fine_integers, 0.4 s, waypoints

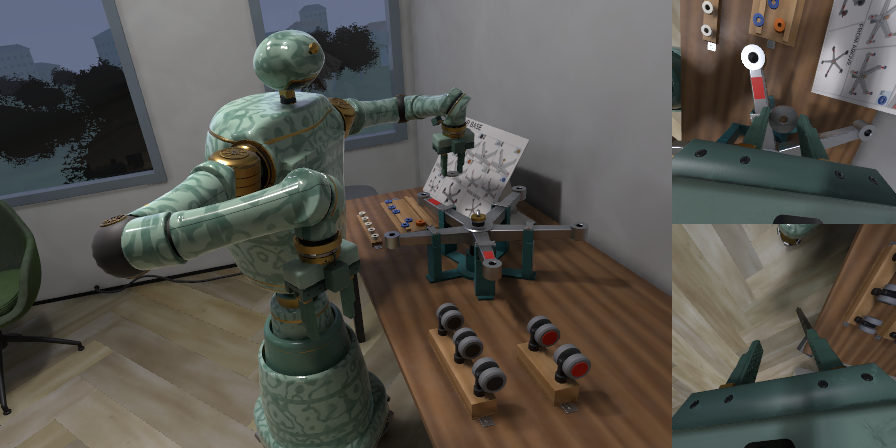R 370 -441 300, 0 0 -100, 42 91 0, 63. L 378 380 261, -9 14 -99, 81 59 1, 39. Base. Camera 684 -954 737, -44 80 -41, 90 42 -13
37025,-44144,29981,-6757,-30664,-24,6254,37766,38007,26056,-13579,-26648,-1304,3860,0,0,0

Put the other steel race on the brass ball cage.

37034,-44169,29961,-6756,-30663,-45,6254,46562,26431,25392,-13806,-26547,-1231,2873,2,-2,-1
